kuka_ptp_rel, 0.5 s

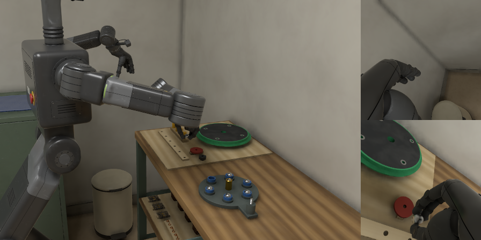R joints 77 39 -93 121 -143 93 -79, 438 -132 95, 3 -1 -100, 95 -30 3, 13, tips 15 32 124, 24 61 126, 6 60 125, -10 42 57, -22 41 52. L joints 32 80 -18 123 56 -92 64, 400 428 224, 0 0 -100, -85 -53 0, 96, tips 15 12 123, 21 -106 124, 4 -106 125, -13 -107 122, -28 -104 102. Torso joints 355. Base. Camera -253 -1316 668, 46 82 -35, 88 -48 3

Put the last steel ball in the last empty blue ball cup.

R: PTP_REL {A1 -1.01, A2 19.27, A3 0.03, A4 4.32, A5 -0.48, A6 -7.11, A7 -3.50}
R: GRIP(0.2)
L: PTP_REL {A1 -0.08, A2 0.07, A3 0.02, A4 -0.06, A5 0.04, A6 0.13, A7 -0.02}
